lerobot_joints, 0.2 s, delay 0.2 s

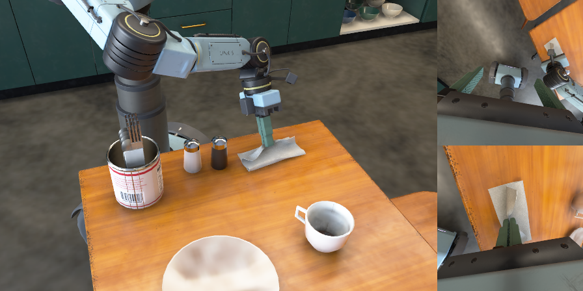R joints 71 29 -101 94 45 -81 23, 502 -179 773, 37 -28 -89, 70 -54 47, 2. L joints 109 22 -91 87 107 -97 66, 459 76 1094, 0 0 -100, 0 -100 0, 110. Torso joints 261. Camera 741 -935 1415, -34 69 -64, 90 44 0
{"right_j1.pos": 71.3, "right_j2.pos": 29.5, "right_j3.pos": -100.9, "right_j4.pos": 93.8, "right_j5.pos": 44.6, "right_j6.pos": -80.9, "right_j7.pos": 23.1, "right_grip.pos": 2, "left_j1.pos": 108.5, "left_j2.pos": 22.3, "left_j3.pos": -90.9, "left_j4.pos": 87.3, "left_j5.pos": 106.9, "left_j6.pos": -96.8, "left_j7.pos": 66.1, "left_grip.pos": 100, "t1.pos": 261.3}

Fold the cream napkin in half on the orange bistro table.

{"right_j1.pos": 71.6, "right_j2.pos": 29.4, "right_j3.pos": -101.0, "right_j4.pos": 94.7, "right_j5.pos": 44.3, "right_j6.pos": -81.6, "right_j7.pos": 23.3, "right_grip.pos": 29, "left_j1.pos": 108.5, "left_j2.pos": 22.3, "left_j3.pos": -90.9, "left_j4.pos": 87.3, "left_j5.pos": 106.9, "left_j6.pos": -96.8, "left_j7.pos": 66.1, "left_grip.pos": 100, "t1.pos": 261.3}
